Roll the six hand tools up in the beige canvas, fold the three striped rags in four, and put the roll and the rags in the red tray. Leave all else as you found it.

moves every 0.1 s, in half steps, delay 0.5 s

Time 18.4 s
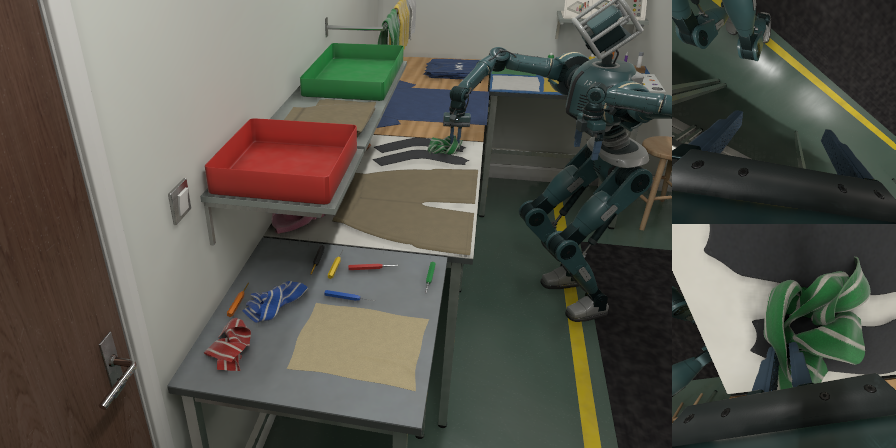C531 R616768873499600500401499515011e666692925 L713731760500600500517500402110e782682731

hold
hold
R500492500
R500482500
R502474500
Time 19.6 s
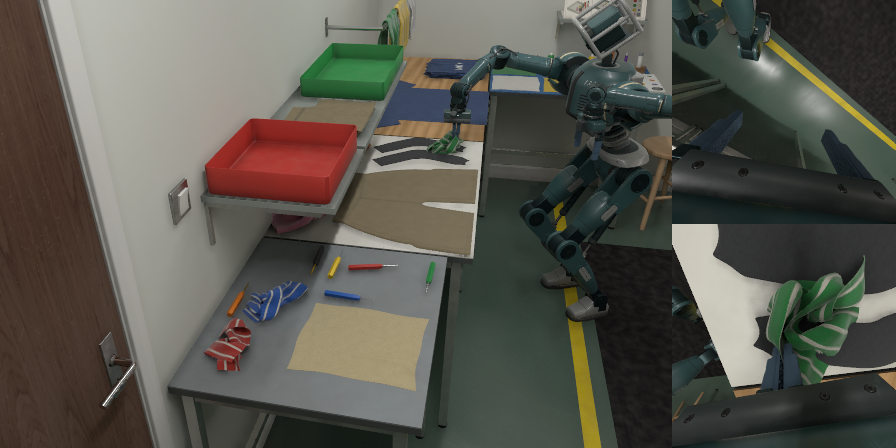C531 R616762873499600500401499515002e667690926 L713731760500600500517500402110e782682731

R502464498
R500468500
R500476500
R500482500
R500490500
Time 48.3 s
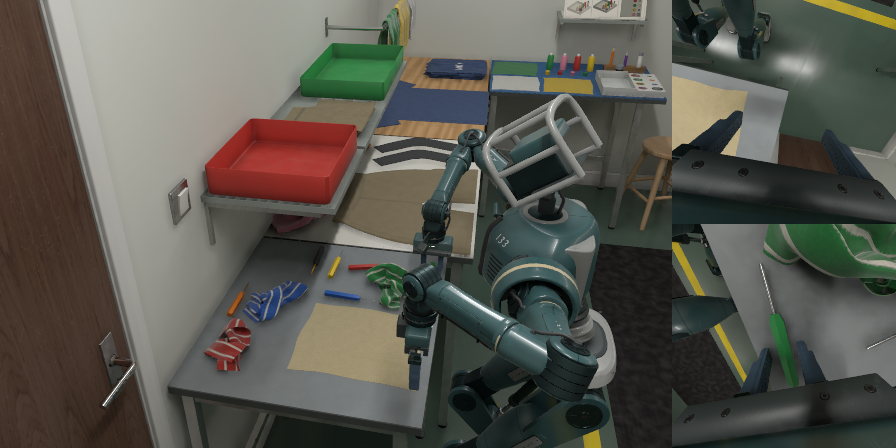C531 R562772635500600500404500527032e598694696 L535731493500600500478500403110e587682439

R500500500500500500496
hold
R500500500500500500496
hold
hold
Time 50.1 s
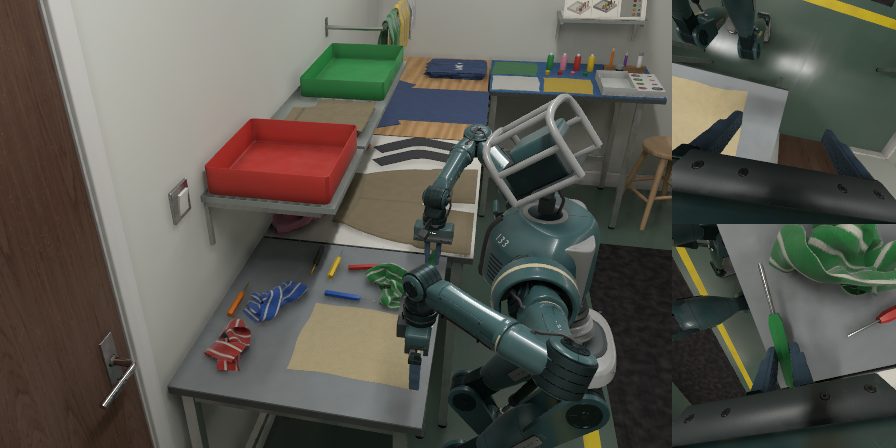C531 R561759635500600500404500527018e601690697 L535731493500600500478500403110e587682439

R442496425e425486435
R444496425e433490434
R444496427e439494433
R444498427500498502500e444498429
R442506425e446506427
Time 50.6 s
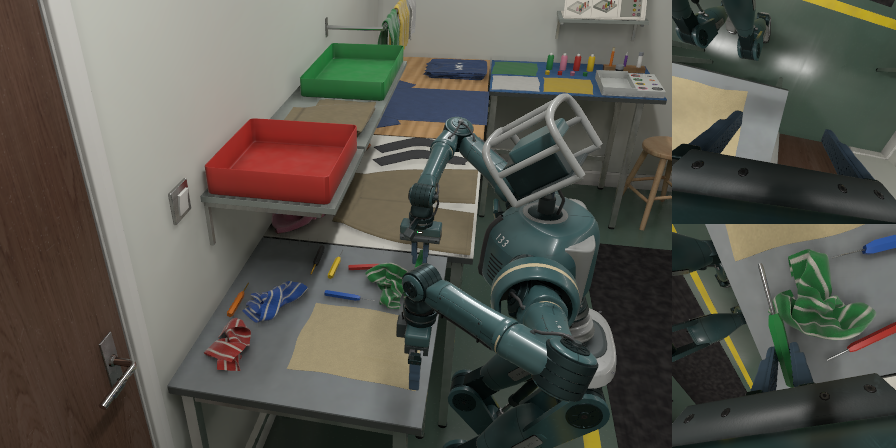C531 R548751618501600501404501527018e583680685 L535731493500600500478500403110e587682439

R442512427e450512426
R442518427e454518424
R442522427e460522425
R444522429e465526423
R445522433e471526424
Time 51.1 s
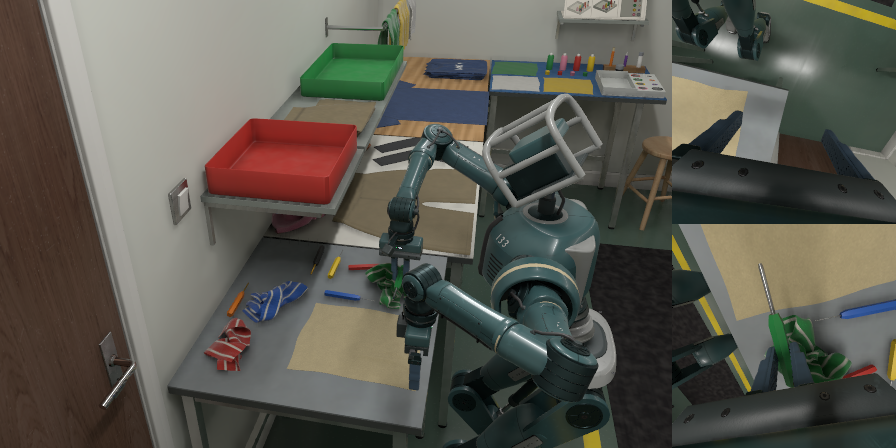C531 R533750597500600501404500527018e564677665 L535731493500600500478500403110e587682439

R447520435
R450518442
R463514455
R475510471
R485506488
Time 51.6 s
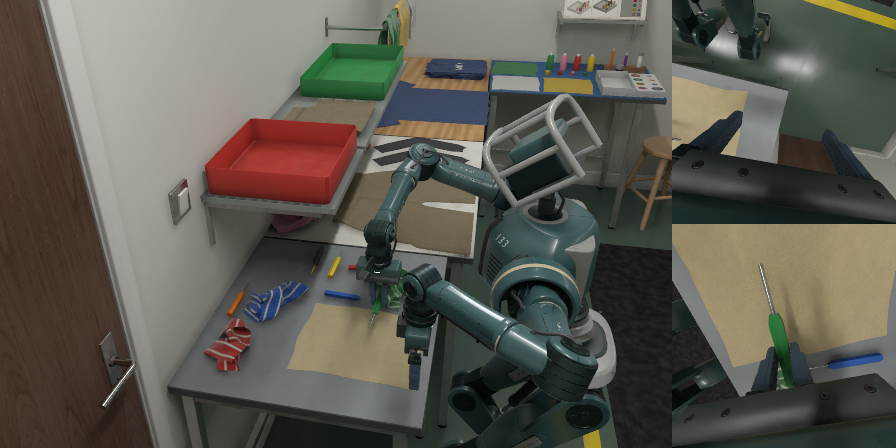C531 R517755577501600500404501527018e551683644 L535731493500600500478500403110e587682439

hold
hold
hold
hold
R500504500
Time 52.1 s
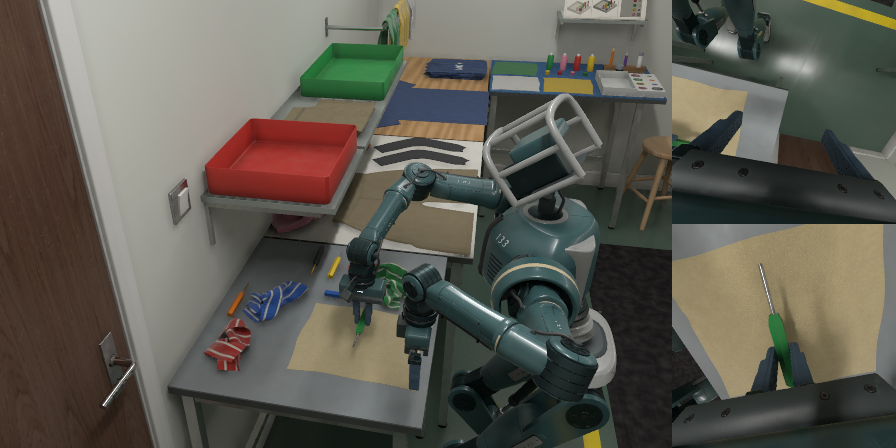C531 R507759564500600500404500526018e547689626 L535731493500600500478500403110e587682439

R500512500
R498520500498498500500
R498524500
R498528500
R498532500500498500500
R498530502
R498526500500498502500
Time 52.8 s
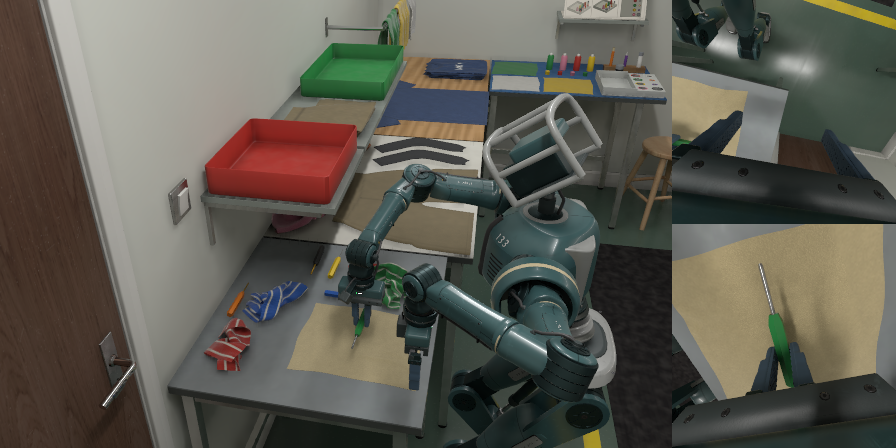C531 R507761564500600500404500527018e546690626 L535731493500600500478500403110e587682439

R500520500
R500512500500498500500
hold
R500502500
hold
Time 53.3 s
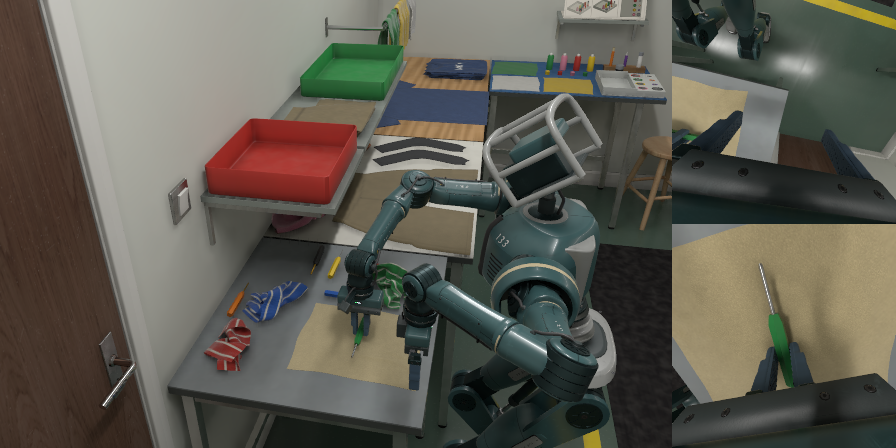C531 R506768565500600500403500525018e546695625 L535731493500600500478500403110e587682439

hold
R500500500500500500512
hold
hold
hold
hold
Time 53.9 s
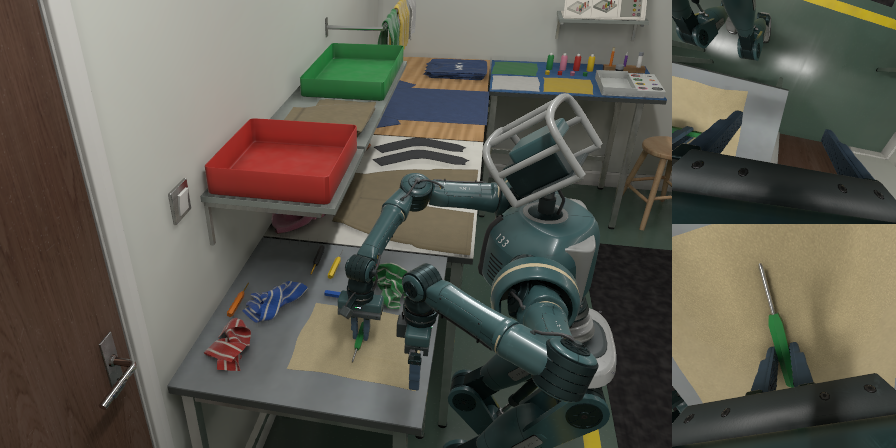C531 R506772564500600500403500524018e546697625 L535731493500600500478500403110e587682439

hold
R500484500
R500468502
R497458506500496500500
R497456512500488500503
R497470522500478500500
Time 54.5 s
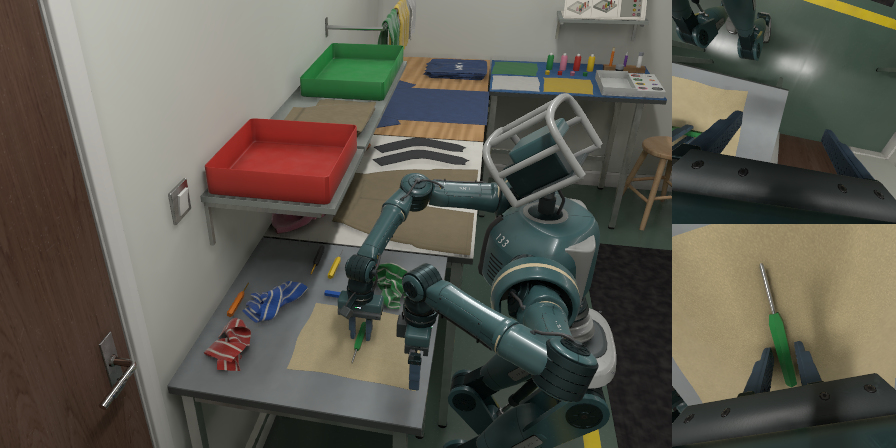C531 R506772564500600500403500524030e546697625 L535731493500600500478500403110e587682439

R496486532500470500500
R494496536500466500500
R494498536500464500503
R496500534502464498500
R496498534502464498500
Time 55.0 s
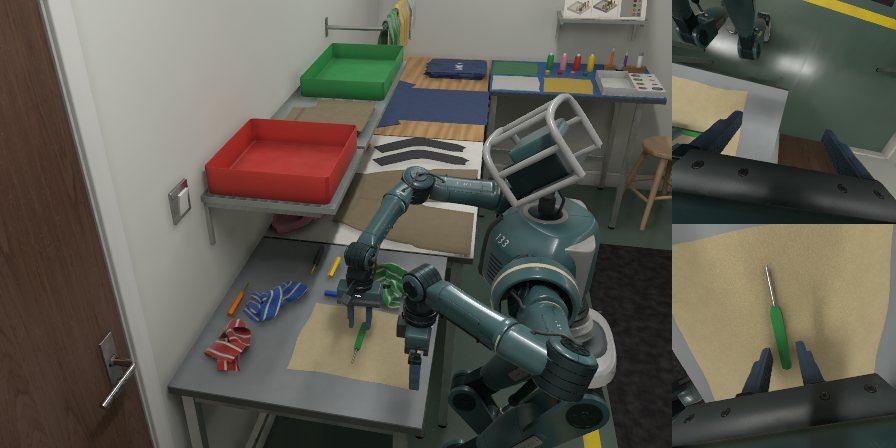C531 R505762566499600499402500517033e546692627 L535731493500600500478500403110e587682439

R494498536500464500500
R494498536500466500503
R494498536500466500500
R494498536500464500500
R496500536500464500500
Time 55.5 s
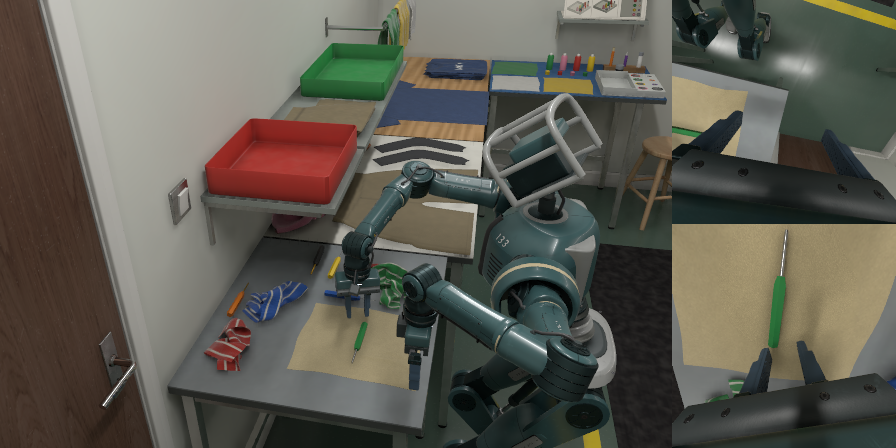C531 R504761576500600500401500484036e547692635 L535731493500600500478500403110e587682439

R494502534500464500500
R494504534500464500500
R494506534500464500500e506498519
R494506534500466500500
R492504531500466500500
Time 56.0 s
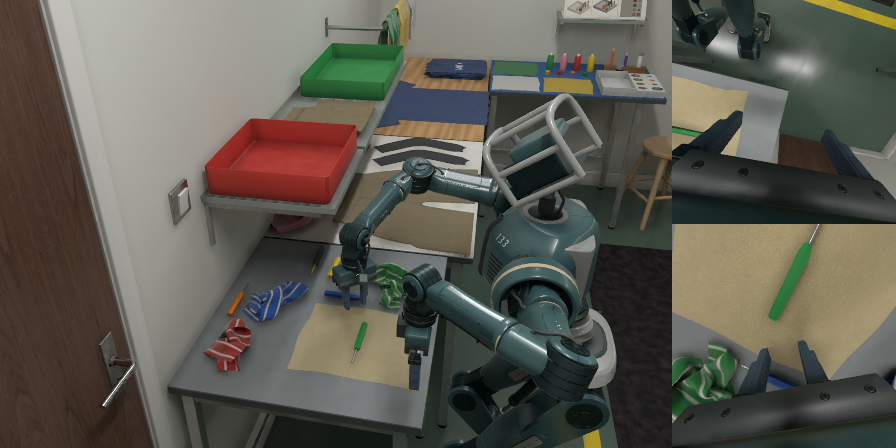C531 R503761586500600500412500452039e548693643 L535731493500600500478500403110e587682439

R492506531500464500500
R494506532500464500500
R494506532500466500500
R494506532500466500500
R492506531502468500500
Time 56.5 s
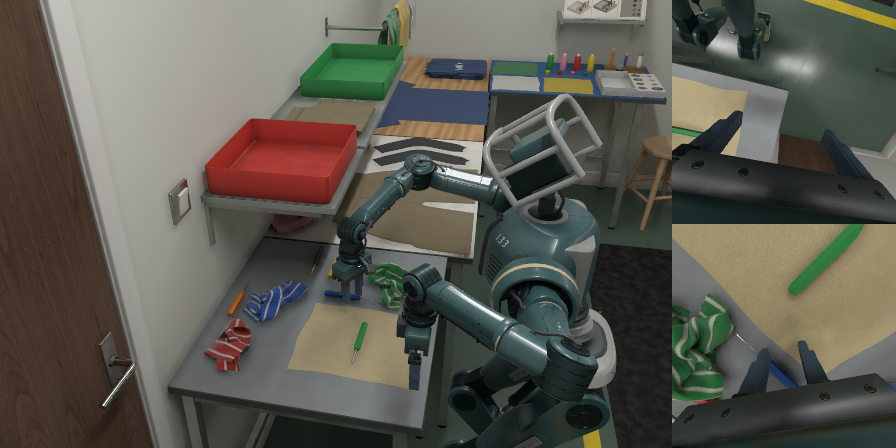C531 R501762595500600500433500426039e550693649 L535731493500600500478500403110e587682439

R495504528502470500500
R496504520500478500500
R496502514500484500500
R499500508500492500500
R500500502
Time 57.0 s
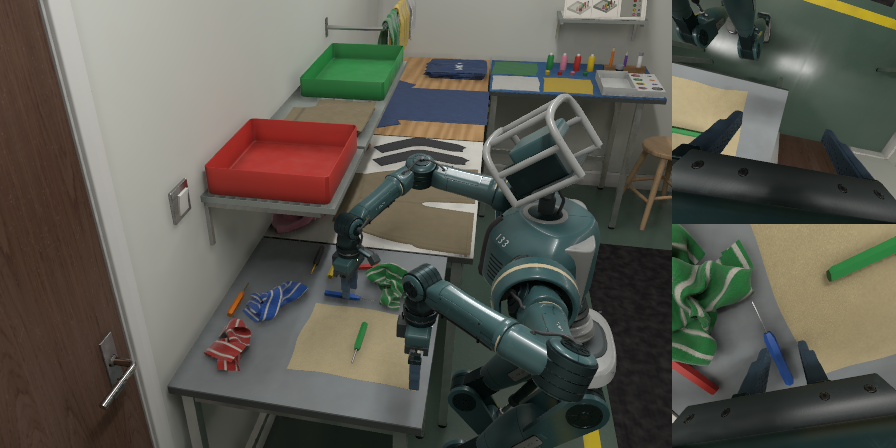C531 R499764604500600500462500408039e552695655 L535731493500600500478500403110e587682439

hold
hold
R498504502
R494508503500502500497
R490510503500504500500
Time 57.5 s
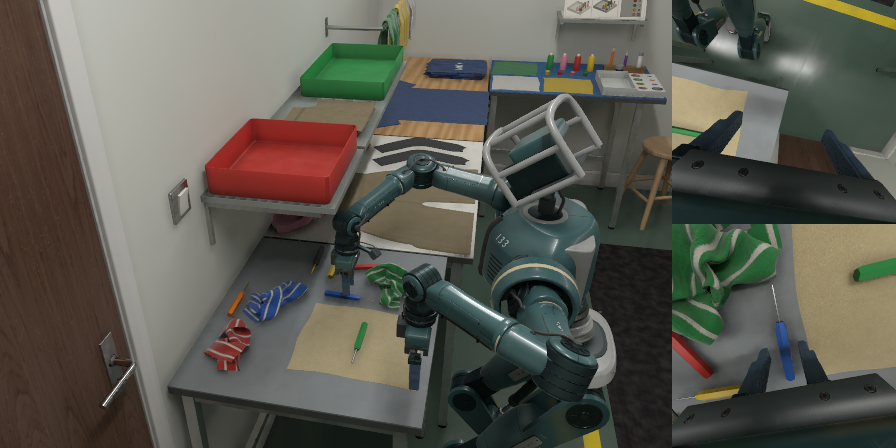C531 R499764608500600500477500403039e553696657 L535731493500600500478500403110e587682439

R485512504500506502500
R485518506500506502500
R487522505500504500500
R490522503500502500500
R494520501500502500497
R498514500
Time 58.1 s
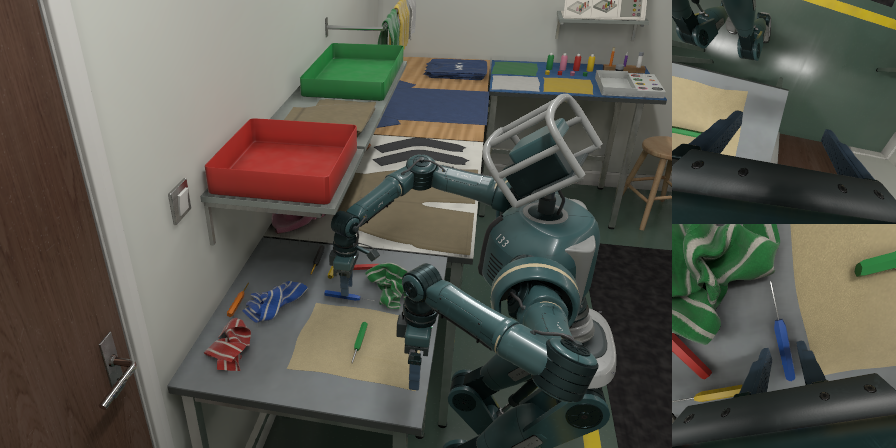C531 R497766609500600500475500403036e553697657 L535731493500600500478500403110e587682439

R500510500
hold
hold
hold
R500500500500500500496
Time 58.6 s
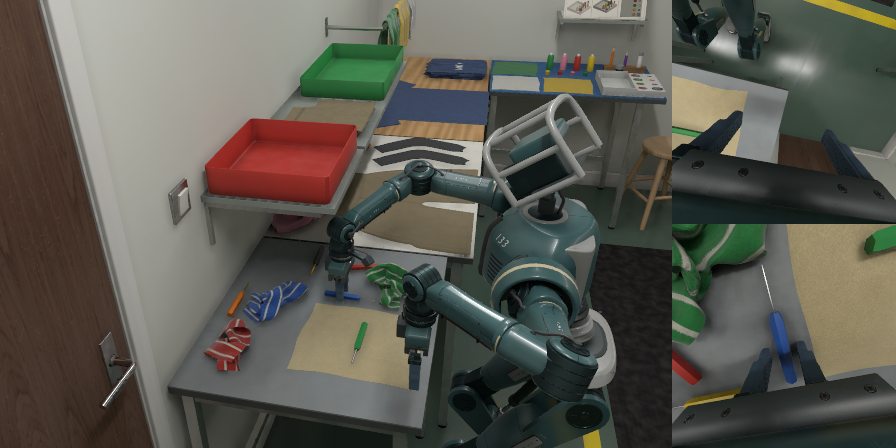C531 R494771610500600500472500404033e552701655 L535731493500600500478500403110e587682439

hold
R500500500500500500496
hold
R500500500500500500496
hold
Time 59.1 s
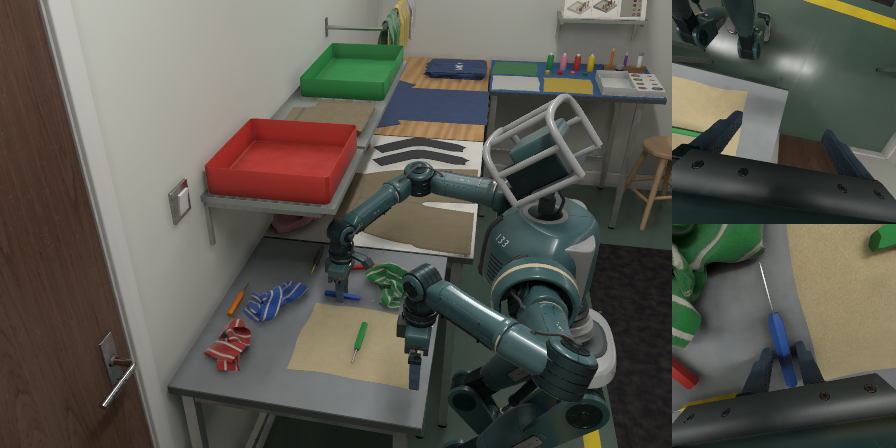C531 R494772610500600500471500404033e552701655 L535731493500600500478500403110e587682439

R500500500500500500496
hold
R500500500500500500496
hold
hold
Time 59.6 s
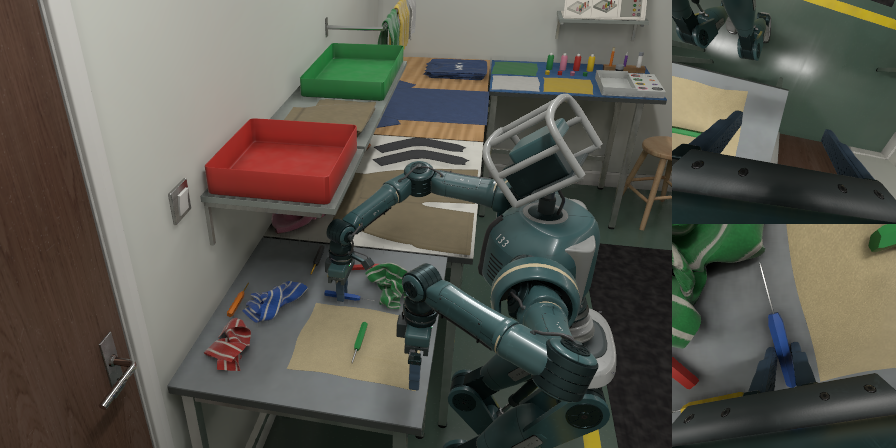C531 R494772610500600500471500404021e552701655 L535731493500600500478500403110e587682439

hold
R502486496
R505472493
R508460479500504500500
R513458461500510500500
R515468443500516500500
R516478429500522500500
R515484421500526500500
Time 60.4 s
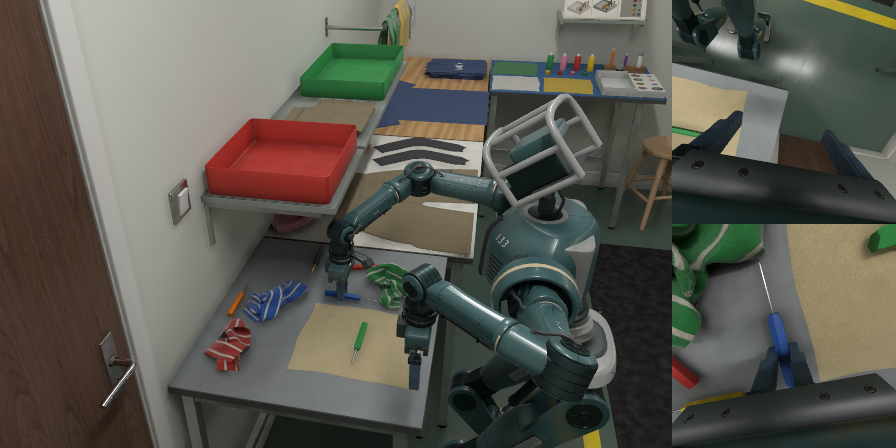C531 R494771609500600500471500404018e552701655 L535731493500600500478500403110e587682439

R515484423498526500500e487484452
R516488433498530500500
R516492446500532500500
R517498462500534500500
R515500476500534500500
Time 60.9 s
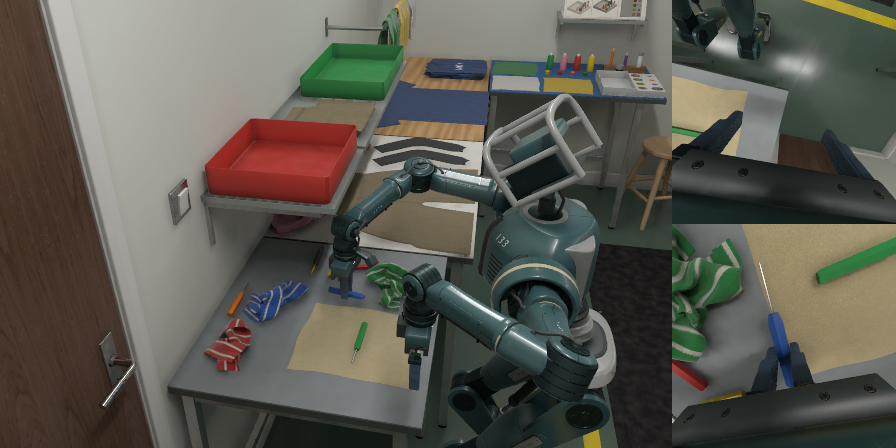C531 R498762597500600500460500408018e550696649 L535731493500600500478500403110e587682439

R514502482498534500500
R514502482498534500500
R514502482500534500500
R514502480500534498500
R514502480500534498500
